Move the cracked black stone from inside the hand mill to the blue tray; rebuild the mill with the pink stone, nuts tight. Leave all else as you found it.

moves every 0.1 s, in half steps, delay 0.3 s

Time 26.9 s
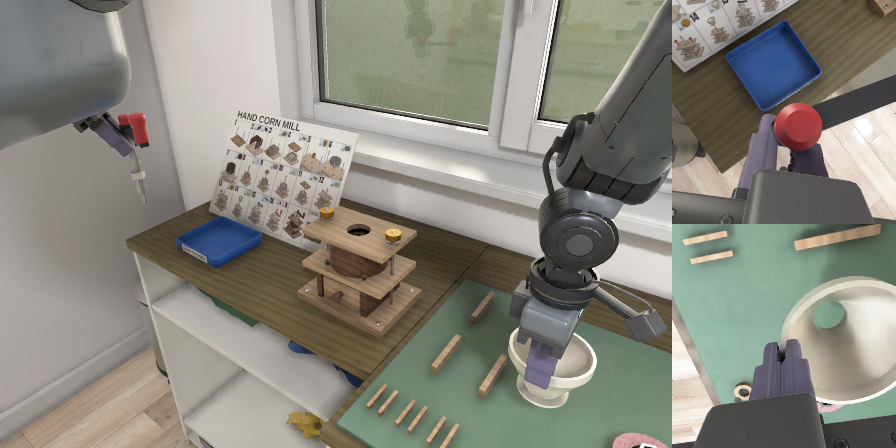C530 R560619356500600500561500579005e550494307 L392583482557582507512500401015e293501439

R499514502
R499508502
hold
hold
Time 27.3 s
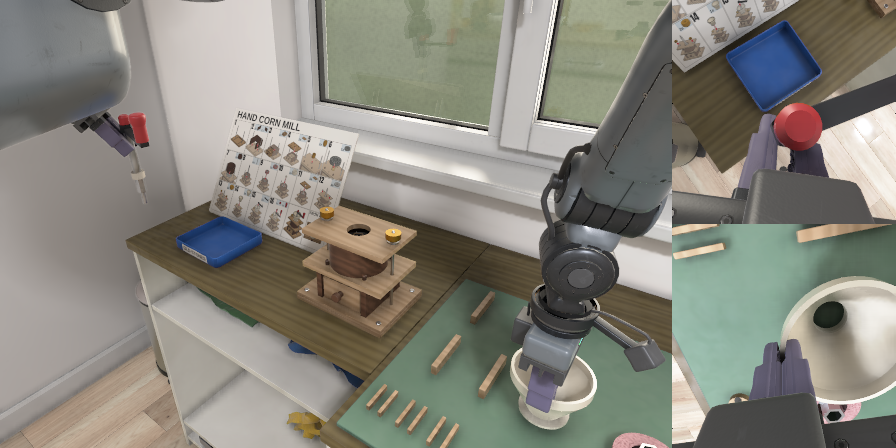C530 R561627355500600500561500579005e553495314 L392583482557582507512500401015e293501439

R500502500500500500521
hold
hold
hold
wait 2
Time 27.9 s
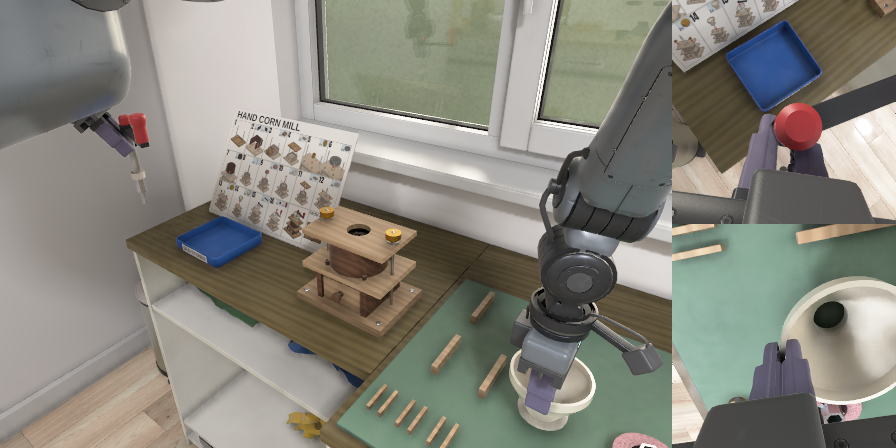C530 R561628355500600501561499579005e553495315 L392584482557582507512500401015e293501439

R500492500
R500476500
R497456505
R492438514
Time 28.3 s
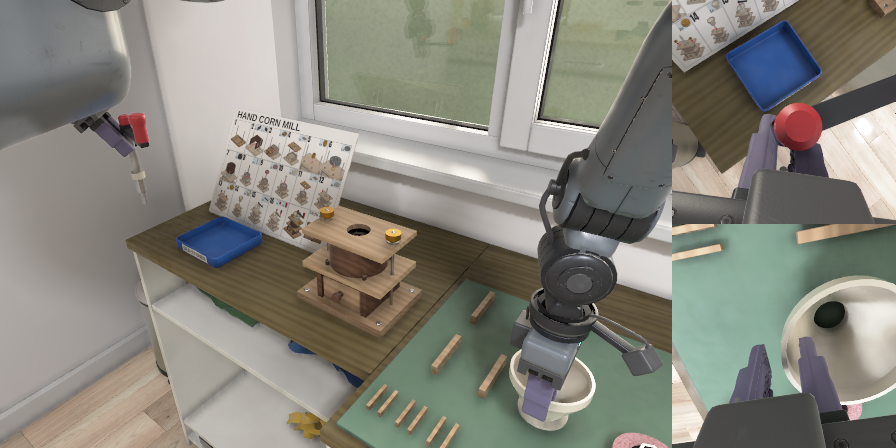C530 R561628355500600500561499579026e553495315 L392584482557582507512500401015e293501439

R481436533500514500512
R469448556499538502500
R460458576499552502500
R455462585500556500500
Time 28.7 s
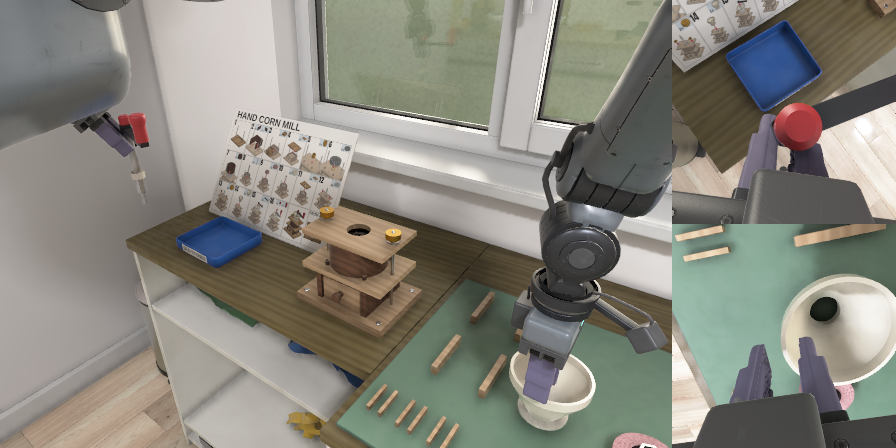C530 R560619356500600501561499579026e550492308 L392584482557582507512500401015e293501439

R451462587500556500500
R451464587500554500500
R451464587499554502500
R451464587499556502500
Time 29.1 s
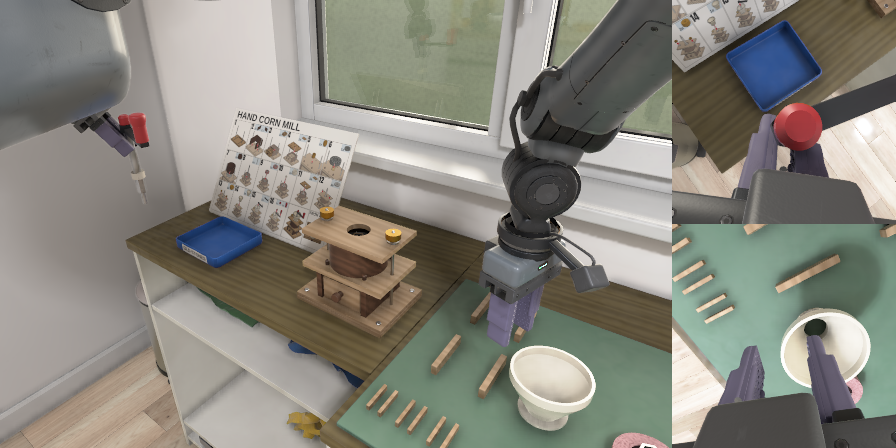C530 R552609371500600500584499554038e552493312 L392584482557582507512500401015e293501439

R451468587500558500500
R450472589500560500500
R449478591500558500500
R449486591500554500500
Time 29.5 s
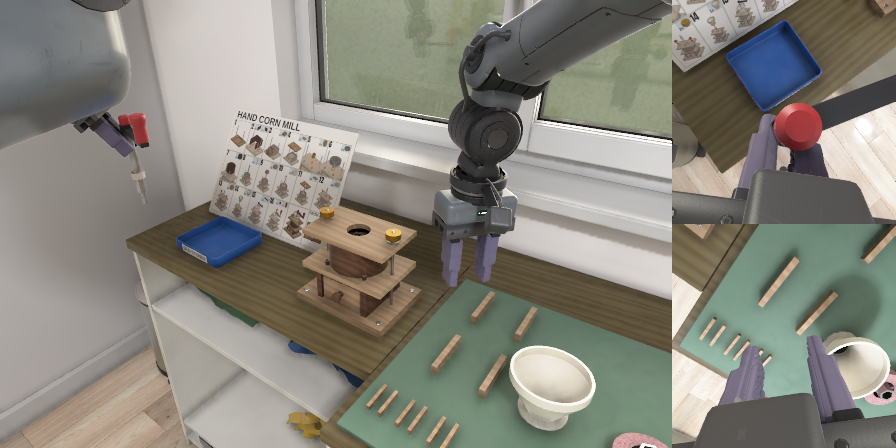C530 R542600390500600500599500515038e557496328 L392584482557582507512500401015e293501439

R450494589499548502500e495504607
R453500584499546502500
R463502571500540500500
R472502546500528500500
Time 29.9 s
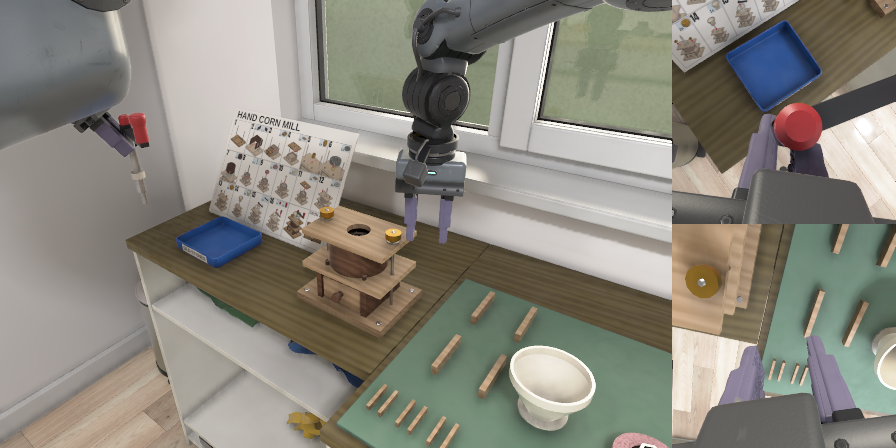C530 R531595410501600500596499473038e559498349 L392584482557582507512500401015e293501439

R485502526500516500500
hold
R501500503503502499500
hold
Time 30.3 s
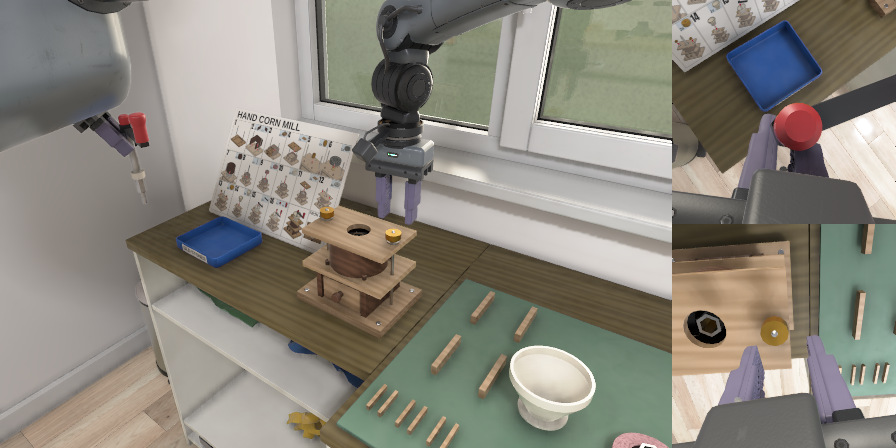C530 R522596425500600499584499446038e556499367 L392583482557582507512500401015e293501439

R500500500500500500500
hold
hold
R500508500500514500500
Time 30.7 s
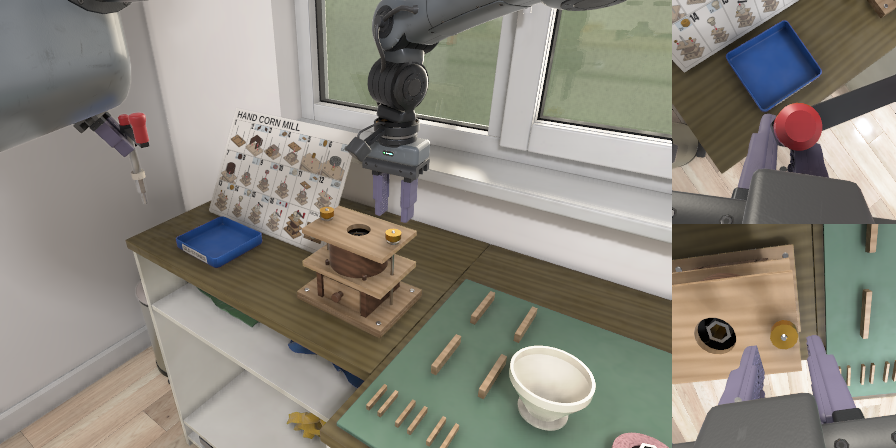C530 R521596426501600500583500444038e556499368 L392584482557582507512500401015e293501439

R500514500500528500500
R498518499500534500500
R500522500500536500500
R499526502500528500500
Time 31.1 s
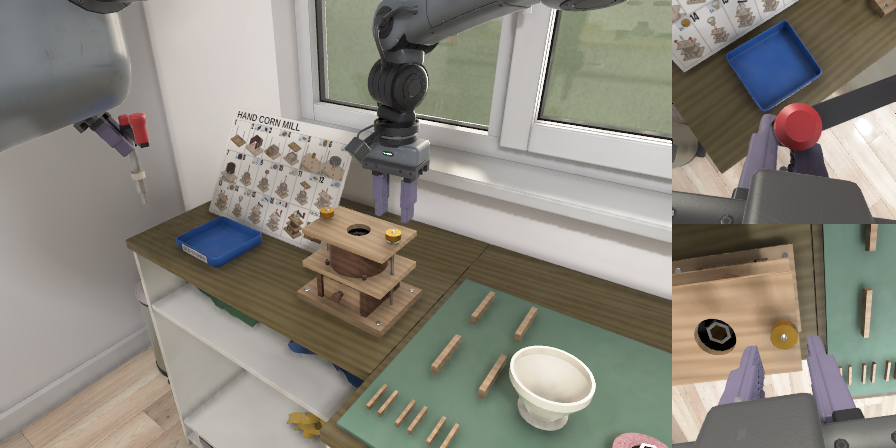C530 R522596426501600500580499440038e556500369 L392584482557582507512500401015e293501439

R499530502500516500500
R500532500
R500528500500502500500
R500516500
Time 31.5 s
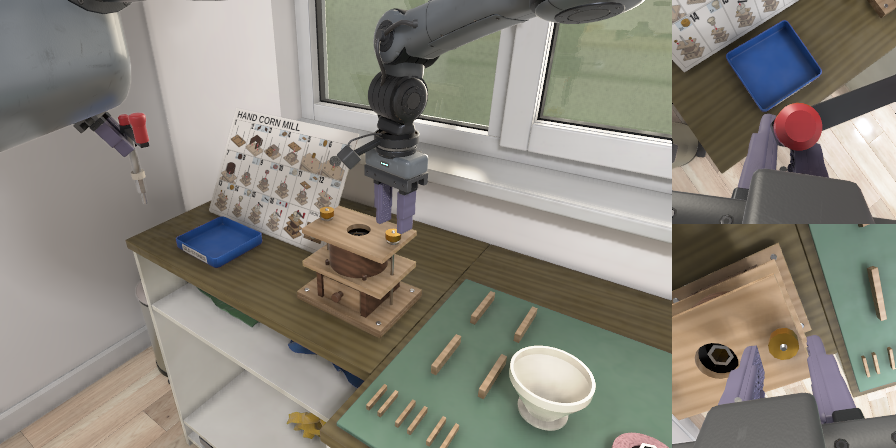C530 R521601426500600499563499423038e556502369 L392584482557582507512500401015e293501439

hold
hold
R500500500502500501462
hold
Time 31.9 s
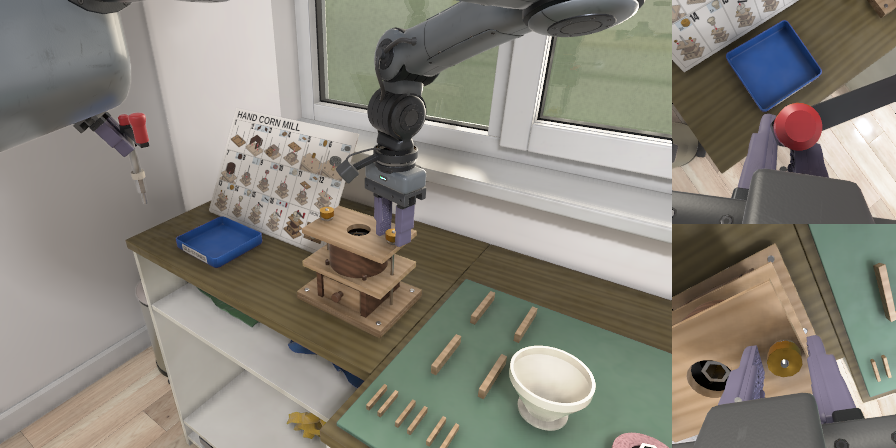C530 R521607426500600499561499421038e555505371 L392584482557582507512500401015e293501439

hold
hold
hold
hold
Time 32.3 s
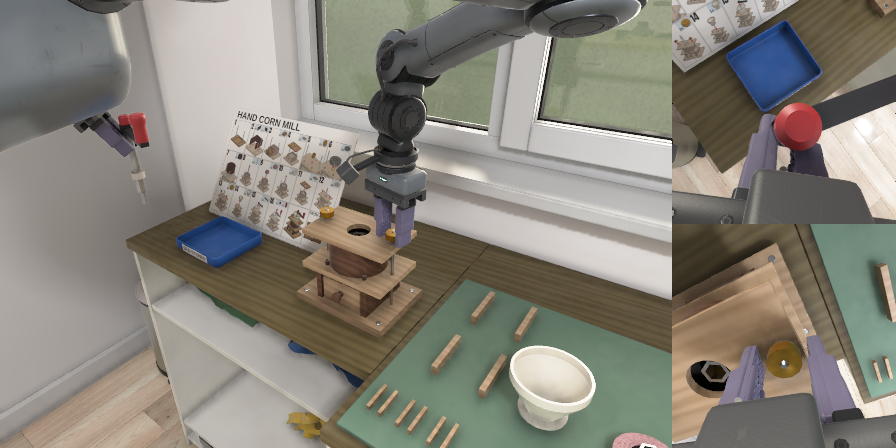C530 R521607426500600500561500421038e555505370 L392584482557582507512500401015e293501439

hold
hold
R502498501500468500500e499490506
R502498501500436500500
R502498501500412500500
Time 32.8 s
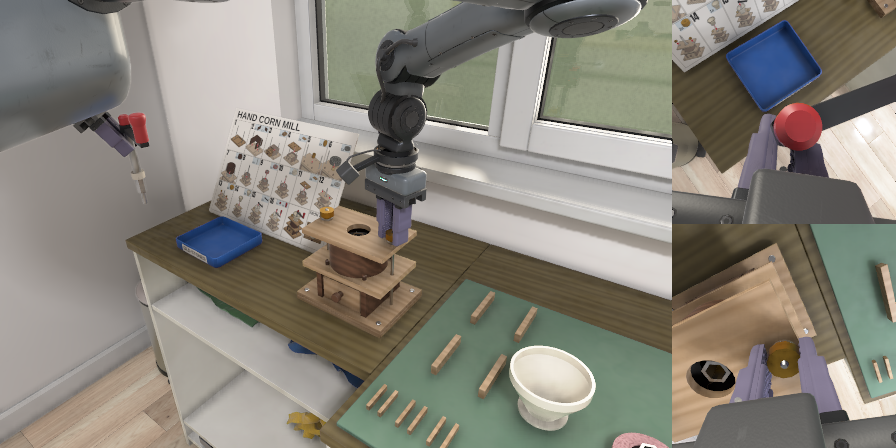C530 R521607426500600500561500421026e555505370 L392584482557582507512500401015e293501439

R501498503500398500500
R501498503501390498500e499486511
R499498502501390498500
R499498502500390500500
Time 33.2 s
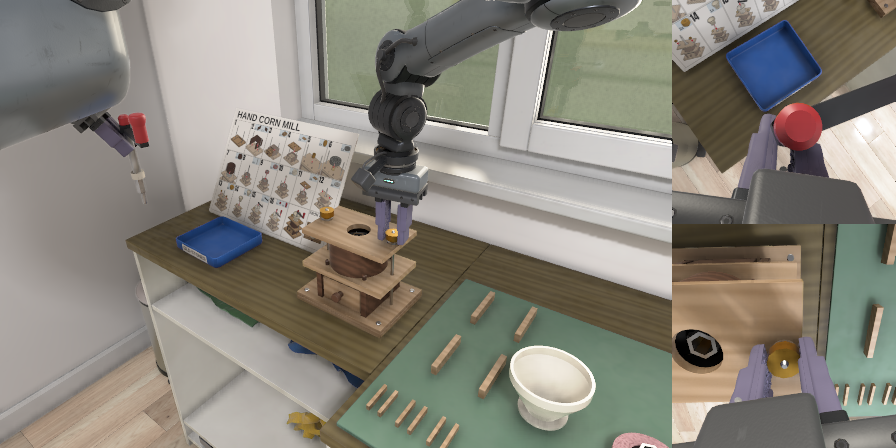C530 R521607426500600500592500461026e555504371 L392584482557582507512500401015e293501439

R499498502500390500500
R499498502500390500500e500490504
R499498502502390501500
R499498502502390501500e499484506
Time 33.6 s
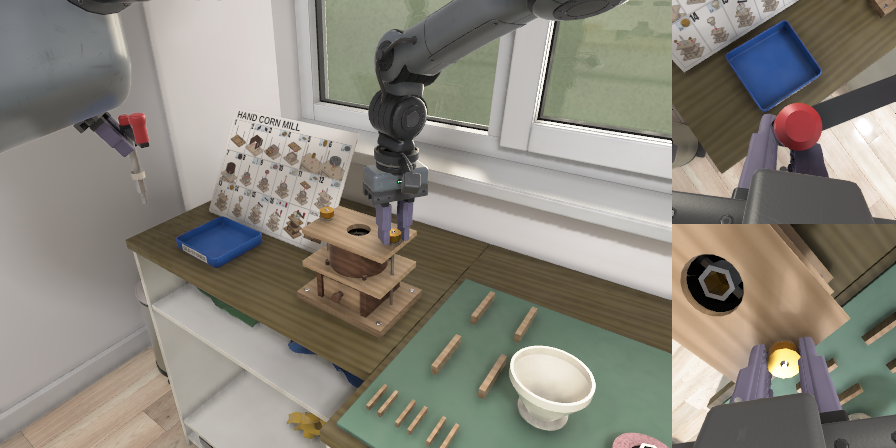C530 R521607426500600500591500542026e555501372 L392584482557582507512500401015e293501439

R499498502502390501500
R499498502502390501500
R497498501502390501500
R497498501502390501500e500484504
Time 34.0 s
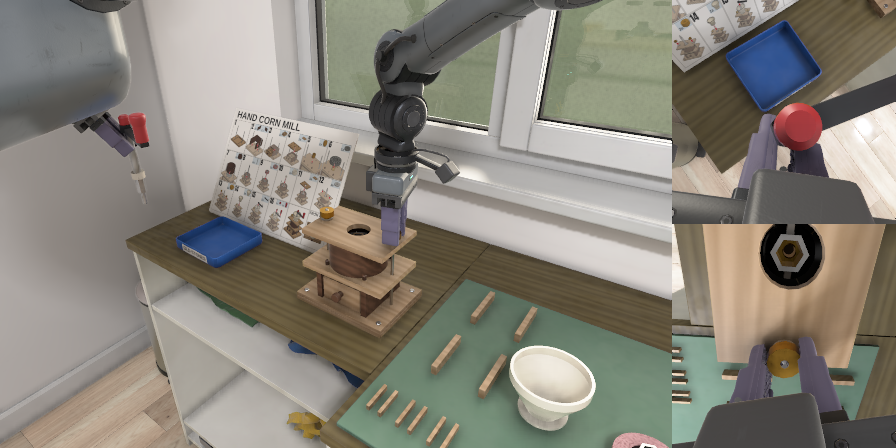C530 R522607426500600500530500595026e555499373 L392583482557582507512500401015e293501439

R497498501502390501500
R498498499502390501500
R498498499502390501500e500504496
R498498499502390501500
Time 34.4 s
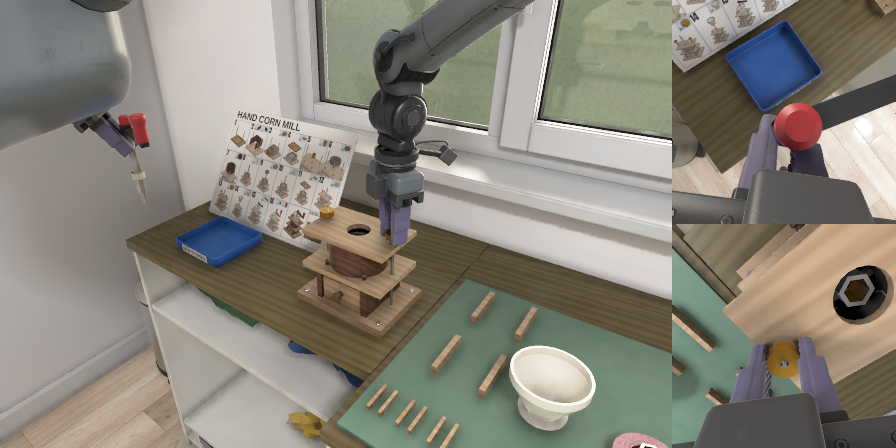C530 R522607426500600500450500586026e554496375 L392584482557582507512500401015e293501439

R498498499499390502500
R498498499499390502500e500498500
R498498499499392502500
R500498500499392502500
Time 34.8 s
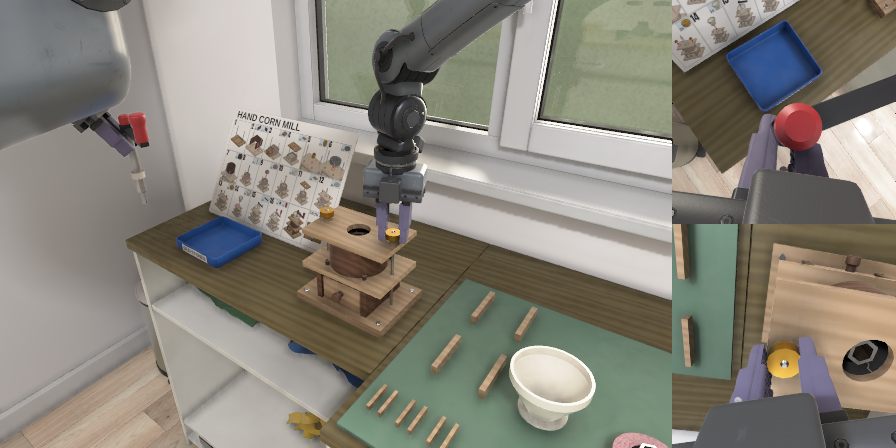C530 R521607426500600500402500521026e554496375 L392583482557582507512500401015e293501439

R500498500499390502500e501504494 Le498498499
R501498498499390502500
R501498498499390502500
R500498500500390500500
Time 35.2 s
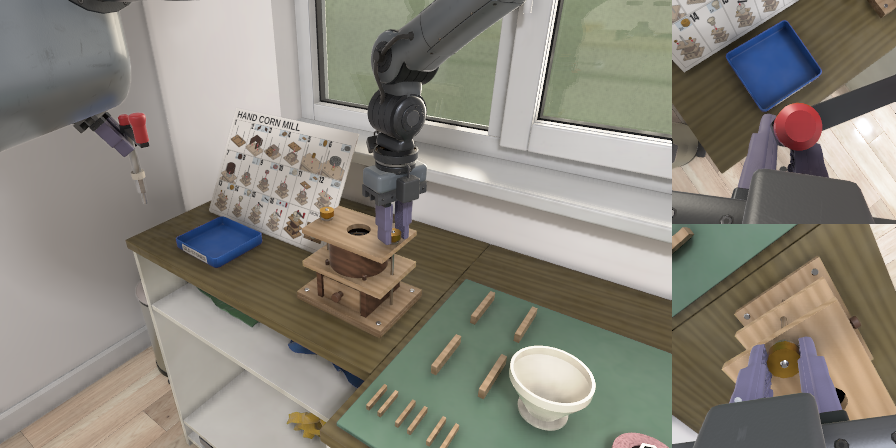C530 R521607426500600500418500442026e554495376 L392584482557582507512500401015e293501439

R500498500500392500500
R500498500500406500500e497484510
R500498500500424500500
R502498501500456500500
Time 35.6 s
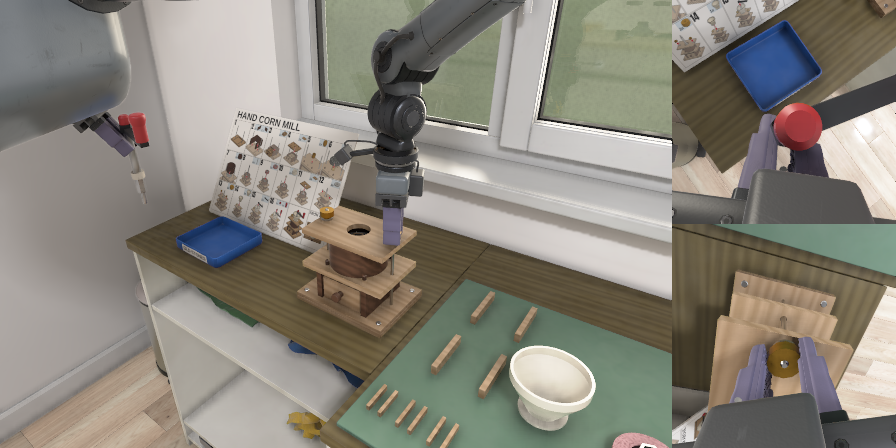C530 R521607426500600500488500401026e554495376 L392584482557582507512500401015e293501439

hold
R502498501500498500500
hold
R502498501500500500510
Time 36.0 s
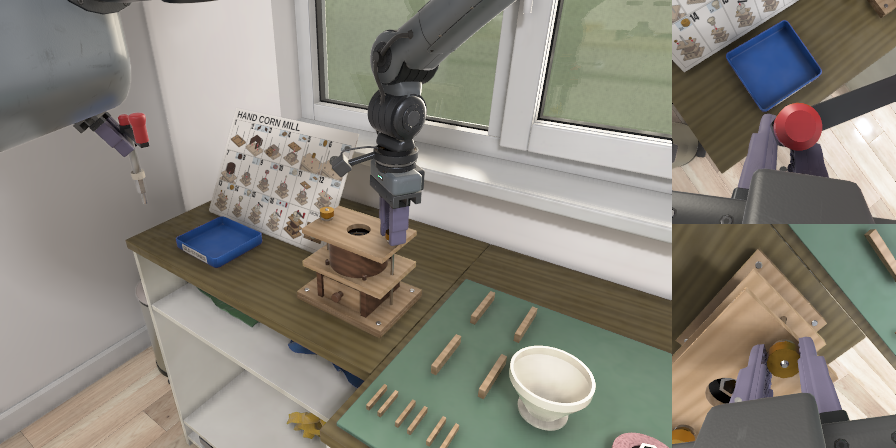C530 R521607426500600500533500406026e554492377 L392584482557582507512500401015e293501439

R502498501500500500509
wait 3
R500500500
R498502499500506500500
R498500499500532500500
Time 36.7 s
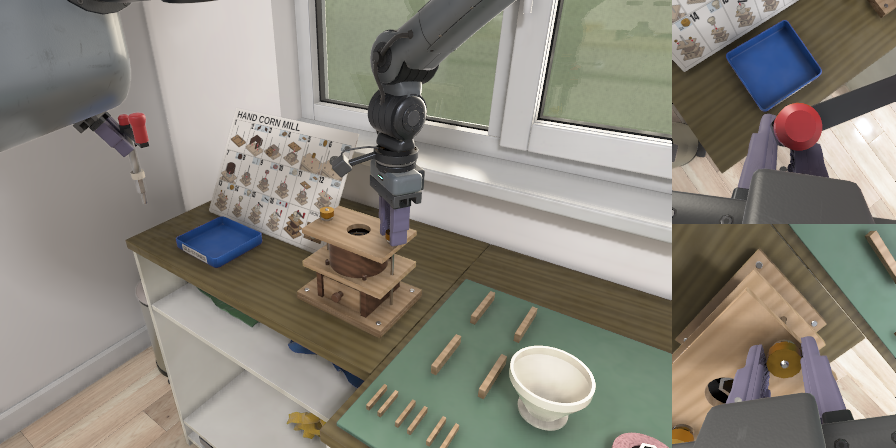C530 R521607426500600500533500406036e554492377 L392584482557582507512500401015e293501439

R500500500500560500500
R500500500500586500500
R499500502500602500500
R499500502500608500500e502506497
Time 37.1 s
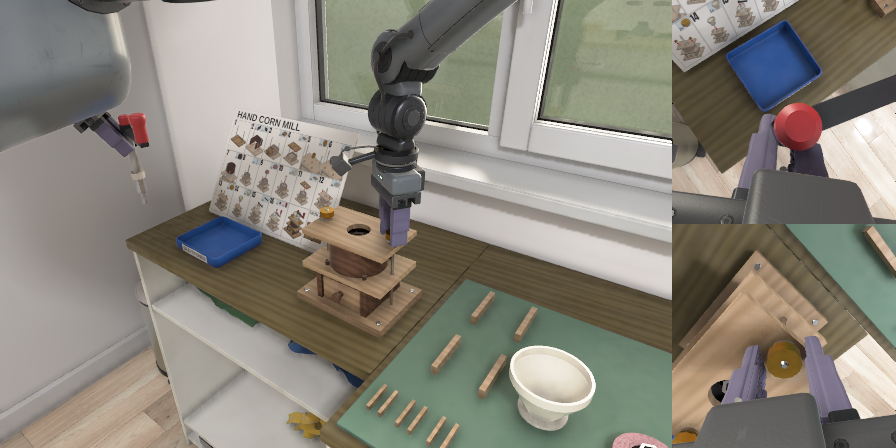C530 R521607426500600500523500403035e554493377 L392584482557582507512500401015e293501439

R500500500499610502500
R500498500500610500500
R500500500500610500500
R499500502500608500500
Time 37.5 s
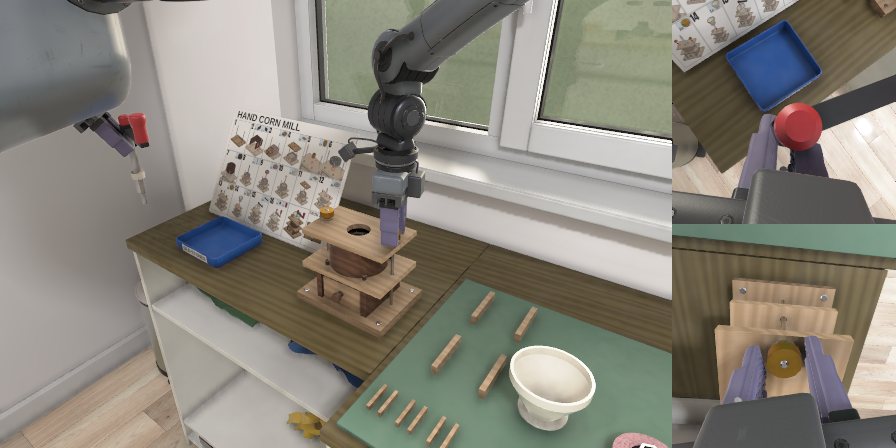C530 R521607426500600500453500412035e554495375 L392584482557582507512500401015e293501439

R500500500500610500500e500508496
R500500500500610500500
R502500501500610500500
R500502500500610500500
